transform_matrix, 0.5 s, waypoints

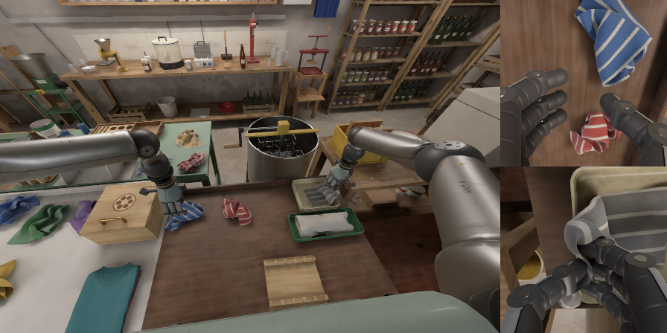R 599 -491 91, 0 -2 -100, -4 100 -2, 0, tips 0 -5 143, 23 2 145, 0 12 148, -23 0 144. L 507 231 186, -1 0 -100, 100 -1 -1, 32, tips 0 26 145, 23 -24 147, 0 -24 146, -23 -24 147. Base. Camera 136 -10 776, 68 -7 -73, -11 -99 0
right matrix: -0.999 -0.041 -0.003 0.599 -0.040 0.999 -0.020 -0.491 0.004 -0.020 -1.000 0.091; gripper: 0.000; thumb: 0.000 -0.005 0.143; index: 0.023 0.002 0.145; middle: 0.000 0.012 0.148; ring: -0.023 0.000 0.144
left matrix: 0.006 1.000 -0.011 0.507 1.000 -0.006 0.002 0.231 0.002 -0.011 -1.000 0.186; gripper: 0.032; thumb: 0.000 0.026 0.145; index: 0.023 -0.024 0.147; middle: 0.000 -0.024 0.146; ring: -0.023 -0.024 0.147
base: 0.000 0.000 0.000

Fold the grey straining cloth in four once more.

right matrix: -0.999 -0.040 -0.003 0.598 -0.040 0.999 -0.011 -0.486 0.004 -0.011 -1.000 0.115; thumb: 0.000 0.001 0.140; middle: 0.000 0.002 0.144
left matrix: 0.006 1.000 -0.011 0.507 1.000 -0.006 0.002 0.232 0.002 -0.011 -1.000 0.186; index: 0.023 -0.024 0.146
